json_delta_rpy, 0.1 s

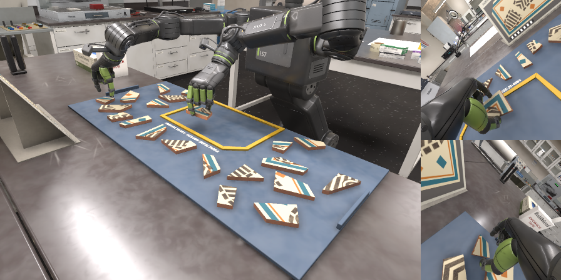R 631 -297 51, 0 -2 -100, 22 -98 2, 37, tips 15 11 124, 15 82 125, 6 43 74, -10 40 66, -21 39 60. L 485 62 69, 9 3 -100, -99 -13 -9, 29, tips 15 -16 124, 15 -76 125, 6 -45 63, -10 -43 56, -22 -42 51. Base. Camera 951 663 399, -56 -66 -49, -77 63 2

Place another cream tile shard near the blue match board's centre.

{"right": {"position": {"x": -0.1, "y": -0.4, "z": -0.1}}, "left": {"position": {"x": 2.1, "y": -17.8, "z": -2.6}, "rotation": {"roll": 0.1, "pitch": -0.3, "yaw": -1.5}, "grip": 0.15}}
